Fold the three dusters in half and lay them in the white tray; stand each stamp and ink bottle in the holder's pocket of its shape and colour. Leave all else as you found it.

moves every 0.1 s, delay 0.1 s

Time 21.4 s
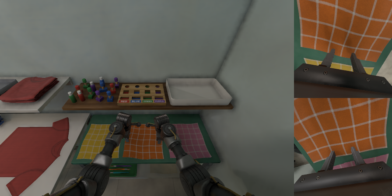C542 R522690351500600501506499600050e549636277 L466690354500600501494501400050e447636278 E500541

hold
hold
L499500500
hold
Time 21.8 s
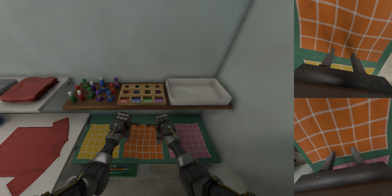C542 R522691351500600500506500600050e549635279 L466691355500600500493500400050e447636280 E500541

hold
R500501500 L500501500
R500503500 L500503500
R500505500 L500506500
R500507500 L500507500
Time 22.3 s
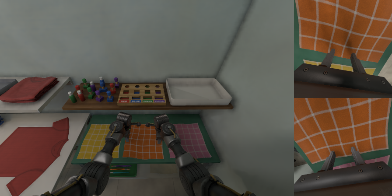C542 R522692351500600500506500600050e549635279 L466692355500600500493500400050e447636280 E500541

R500507500 L500507500
R500505500 L500505500
R500503500 L500503500
R500503500 L500503499
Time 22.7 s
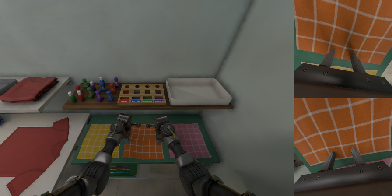C542 R522694352500600500506500600050e549635279 L466694355500600500493500400050e447635280 E500541

hold
hold
R500503500500500500497 L500503500500500500497
hold
hold
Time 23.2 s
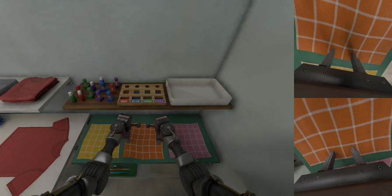C542 R522694352500600500506500600050e549635279 L466694356500600500493500400050e447635281 E500541

R500503500500500501497 L500503500500500500497
hold
R500503500500500500497 L500503500500500500497
hold
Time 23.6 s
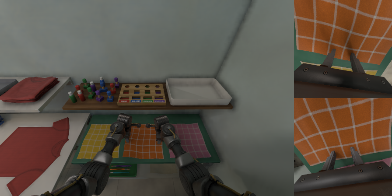C542 R522694352500600500506500600044e549635279 L466694355500600500493500400044e447635281 E500541

R501503501500500500497 L500503500500500500497
hold
R500503500500500500497 L500503501500500500497
hold
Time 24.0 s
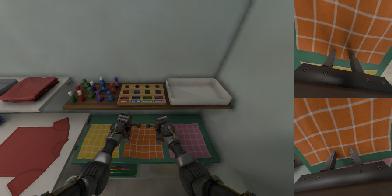C542 R522694352500600500506500600040e549635279 L466694355500600500494500400041e447635281 E500541

R500503500500500500497 L500503501500500500497
hold
R500503501500500500497 L500503500500500500497
hold
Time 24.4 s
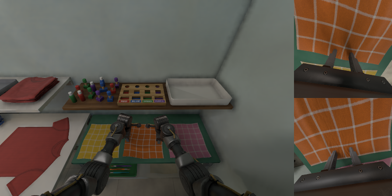C542 R522694352500600500506500600036e549635279 L466694356500600500494500400037e447635281 E500541

R501503501500500500497 L500503500500500500497
hold
R501503500500500500497 L500503500500500500497
hold
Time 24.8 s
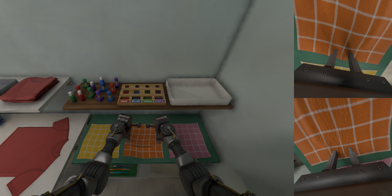C542 R522694352500600500506500600032e549635279 L466694355499600500494500400033e447635281 E500541

R500503500500500500497 L500503501500500499497
hold
R500503501500500500497 L500503500500500500497
hold
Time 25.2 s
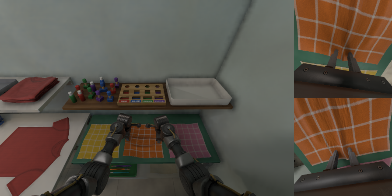C542 R522694352500600500506500600029e549635279 L466694356500600500494500400029e447635281 E500541

R500503501500500500497 L500503500500500500497
hold
R501503500500500500497 L500503501500500500497
hold
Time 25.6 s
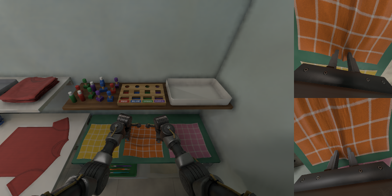C542 R522694352500600500506500600025e549635280 L466694355500600500494500400025e447636280 E500541

R500503500500500500497 L500503501500500500497
hold
R500503501500500500497 L500503501500500500497
hold
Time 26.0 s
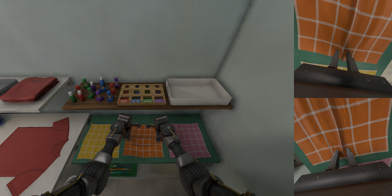C542 R522694352500600500506500600021e549635279 L466694355500600500494500400021e447635281 E500541

R501503501500500500497 L500503501500500500497
hold
R501503500500500500497 L500503501500500500497
hold
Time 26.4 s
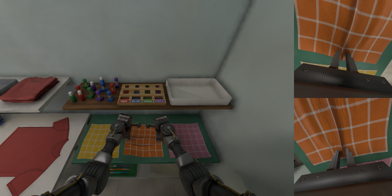C542 R522694352500600500506500600017e549635279 L466694355500600500494500400018e447635281 E500541

R500503500500500500497 L500503501500500500497
hold
R500503501500500500497 L500503501500500500497
hold
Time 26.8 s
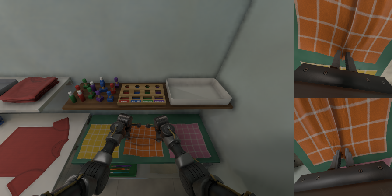C542 R522694352500600500506500600013e549635279 L466694355500600500494500400014e447635281 E500541

R501503501500500500497 L500503500500500500497
hold
R501503500500500500497 L500503501500500500497
hold
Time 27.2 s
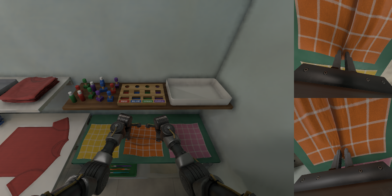C542 R522694352500600500506500600007e549635279 L466694355500600500494500400010e447635281 E500541

R500503500499500500497 L500503500500500500497
hold
L499503500500500500497
hold
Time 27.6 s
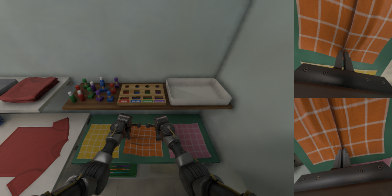C542 R522694352500600500506500600002e549635280 L466694355500600500494500400003e447635281 E500541

hold
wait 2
R500501497 L500501498500500500506
R500498495500500500500 L500498496
R500493491501500500500 L500493492501500500500
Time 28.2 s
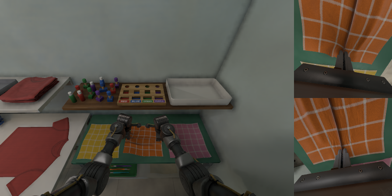C542 R522694351500600500506500600002e549635279 L466694354500600500494500400003e447636280 E500541

R500489489503500500500 L500489489502500500500
R500487488504500500500 L501488487504500500500
R501489488505500500500 L501489488506500500500
R501490489507500499500 L500489489508500500500
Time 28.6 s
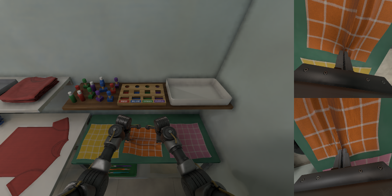C542 R522690347500600504506496600002e551639274 L467690350500600505494505400003e446639274 E500541

R501490490509500499500 L500489489509499499500
R501488490510500499500 L501489489509499499500
R501488491510500500500 L501488490509500499500
R501488493509500500500 L501487492509500500500
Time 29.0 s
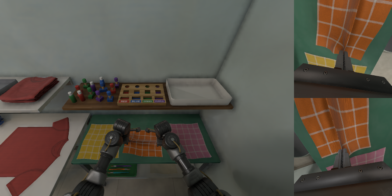C542 R522685343501598517506483598002e557643266 L467685346501599517494517402003e443643265 E500541

R501487494508499500500 L500487493509499500500
R500486495509499499500 L500487493509499499500
R500486494509499499500 L500487493508500499500
R501486495508500499500 L501485494508500500500
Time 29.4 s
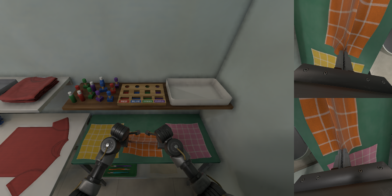C542 R522679340502595530505470595002e565644262 L467680342502595530496530405003e438646258 E500541

R501485496508500500500 L501485495509499500500
R501485497508499500500 L501485496509499499500
R501484497508499500500 L500484496508500499500
R501483497508499500500 L501484496508500500500
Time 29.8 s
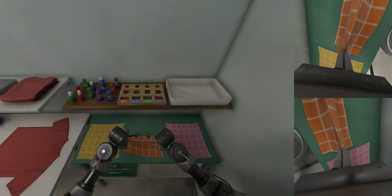C542 R523673338502591541504459591002e574644263 L468673340502591542497542409003e429646254 E500541

R501484498508499500500 L501484497508499500500
R501483499508500500500e520492512 L501483497507499500500
R501483499507500500500e519491513 L501483497507500499500
R501483498507499500500e518489514 L501483497507500499500
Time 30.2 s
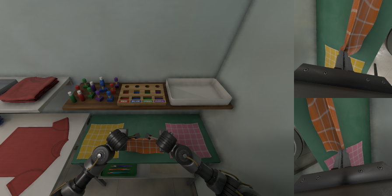C542 R523666337502586552503448586002e584640267 L468666339501586551497551414003e419645256 E500541

R502483498507499499500 L501482498507500500500
R501484499506500499500 L501484499506499500500
R501487500504500500500 L501488500505500500500
R500491500503499500500 L501491499503500499500
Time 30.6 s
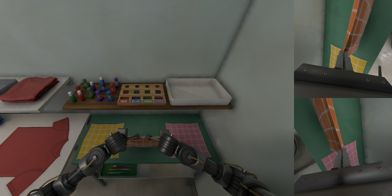C542 R523659337502580559502441580002e591635275 L468659338501581559498559420003e408640262 E500541

R501493500503499500500 L500494499502500500500e491494508
L500496499
hold
hold
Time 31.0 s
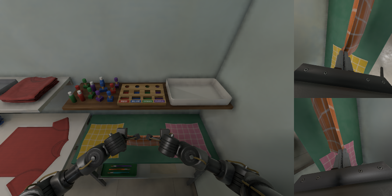C542 R524657337501579562501438579002e594633277 L468657338501579561498561421003e405638266 E500541

L500500500
hold
hold
hold
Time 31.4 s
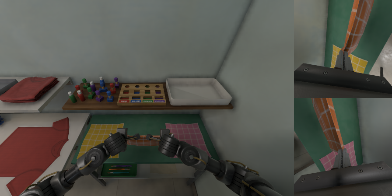C542 R524657337501579562501438579002e594633277 L468657338501579561498561421003e405638265 E500541

hold
hold
hold
hold
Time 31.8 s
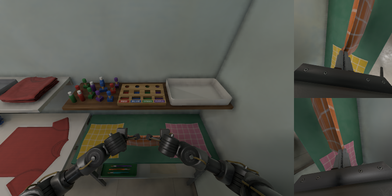C542 R524657337501579562501438579002e594633277 L468657338501579561498561421003e405638265 E500541

hold
hold
hold
hold
hold
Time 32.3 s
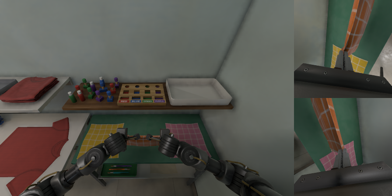C542 R524657337501579562501438579002e594633277 L468657338501579561498561421003e405638265 E500541

hold
hold
hold
R500497500 L500497500
R500492500e499492499 L500492500e498491501
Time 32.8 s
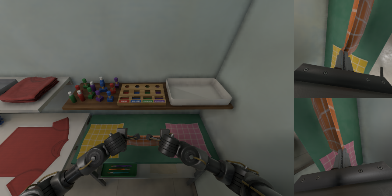C542 R524657337501579562501438579002e594633277 L468657338501579561498561421003e405638265 E500541

R500485500e500484500 L500485500e498482501
R500478499e500478500 L500478500e499477500
R500474499e498479500 L500474500e502479498
R500472500e498479500 L500472500e502479499
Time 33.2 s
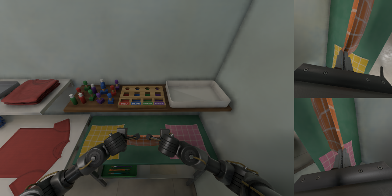C542 R524657337501579562501438579002e593633277 L468657338501579561498561421003e405638265 E500541

R500475500e499478500 L500475500e501479500
R501478500e500478500 L500478500e499478500
R500479500e501477501 L500479500e499477500
R500479500e501477501 L500479500e498477500
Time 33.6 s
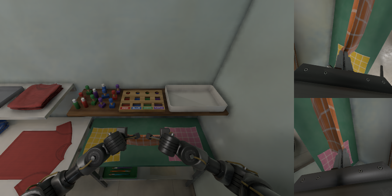C542 R524655337501579562501438579002e593634276 L469655338501579561498561421003e406638265 E500541

R500478500e500478500 L500478499e499478499
R501478500e500478500 L500478500e499478500
R500479500e500478500 L500479500e499478500
R500479500e500478501 L500478500e499478500
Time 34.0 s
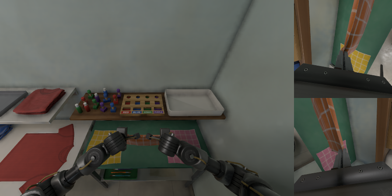C542 R524655337501579562501438579002e593634276 L469655338501579561498561421003e406638265 E500541

R500478500e500478501 L500478500e499478499
R500480500e501478501 L500481500e498478500
R500485500e503477501 L500485500e495476501
R500492500e502485500 L500491500e496484501
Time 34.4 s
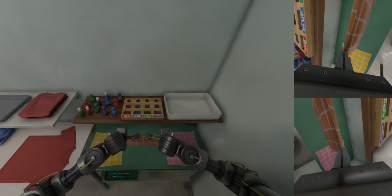C542 R524656337501579562501438579002e593634277 L469656338501579561498561421003e406638265 E500541

Re501495500 Le498495499
hold
R500499500 L500499500
hold
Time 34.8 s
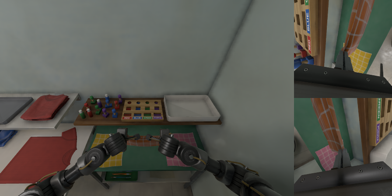C542 R524657337501579562501438579002e594633277 L469657338501579561498561421003e405638266 E500541

hold
hold
hold
R495497504501499500500 L495497502501499500500
R490493509502498500500 L489493504502497500500
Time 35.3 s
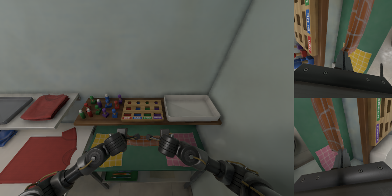C542 R524657337501579562501438579002e594633277 L469657338501579561498561421003e405638266 E500541

R483489514503497500500 L483489506504496500500
R479485517504496500500 L479486507504495500500
R478483517504495501500 L478484508504495500500
R480482517504495501500 L480483507504495500500
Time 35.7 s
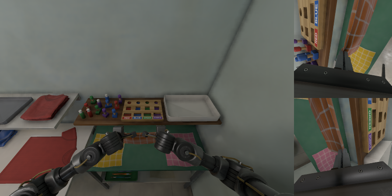C542 R517653342498576565498435576002e589632281 L462653340498576565502565424003e399635267 E500541

R483481514504496500500 L482480507505496500500
R485480512505497500500 L485480506505497500500
R488480510505498500500 L487480506505498500500
R490478508505498501500 L490478506505498501500
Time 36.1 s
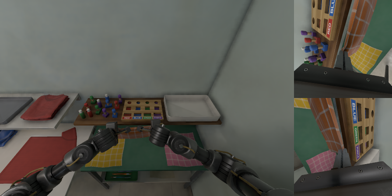C542 R510646348494572569494431572002e583630287 L455645343494572569506569428003e394631269 E500541

R493477504504499501500 L493478505505499501500
R496476502505500500500 L495476504505500501500
R498474501506501500500 L497474503505500500500
R498472501506501500500 L497471503506501500500
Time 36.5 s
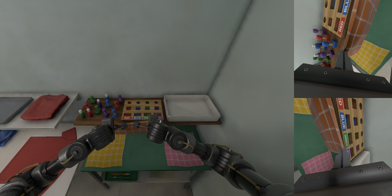C542 R507636350493567574494426567002e582626292 L451636345493567574507574433003e391628271 E500541

R498472501505502501500 L498471503506502501500
R498471501505502501500 L498471503505502501500
R499471500504502500500 L499471504504501500500
R500472501503501500500 L499473504503501500500
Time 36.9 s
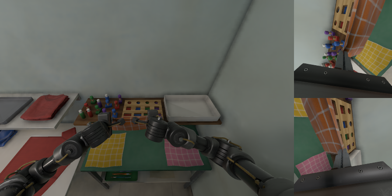C542 R506625351494561579496421561002e581620299 L451624346494561579505579439003e391627274 E500541

R501474504502501500500 L500474507503501500500
R501475507502501500500 L501475510
R501475512 L500475514
R501476516501501500500 L500476517501501500500
